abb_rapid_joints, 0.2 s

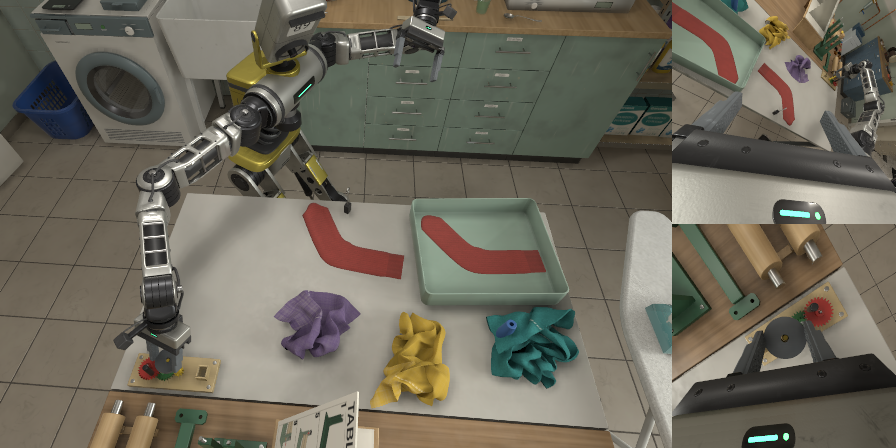R joints 72 100 -75 57 -102 74 46, 225 -806 912, 2 -38 -93, -100 -7 1, 53. L joints 88 41 -38 102 -70 85 26, 420 87 1202, 21 -79 -57, -74 -52 43, 110. Torso joints 337. Base. Camera 721 -891 1835, -30 53 -80, 87 48 -1
T_ROB_R: MoveAbsJ [72.1,99.8,-74.7,57.1,-102.3,74.1,46.0], vmax, fine, tool0;
T_ROB_R: g_MoveTo 53.2;
T_ROB_L: MoveAbsJ [88.3,41.3,-37.9,101.7,-70.2,85.3,26.0], vmax, fine, tool0;
T_ROB_L: g_MoveTo 110.0;
Set_torso [336.6];
Set_base [0.0,0.0,0.0];

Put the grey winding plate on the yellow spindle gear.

T_ROB_R: MoveAbsJ [71.2,99.7,-76.9,57.1,-100.7,71.6,46.6], vmax, fine, tool0;
T_ROB_R: g_MoveTo 43.7;
Set_base [-0.2,0.0,0.0];
